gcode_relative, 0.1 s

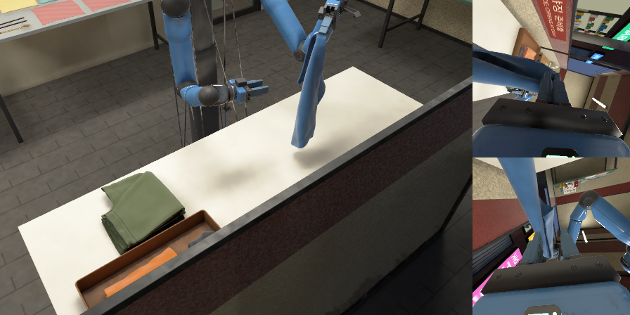R 447 -81 377, 19 97 -11, -98 20 0, 36. L 543 110 574, 44 -84 -31, 14 -27 95, 6. Base. Camera 1419 -946 1246, -57 44 -69, 61 79 0

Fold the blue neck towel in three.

T1 G91 G1 X-3.6 Y1.4 Z0.0
T2 G91 G1 X-4.7 Y-3.0 Z-0.3 A0.3 B0.0 C-2.8 S7.3
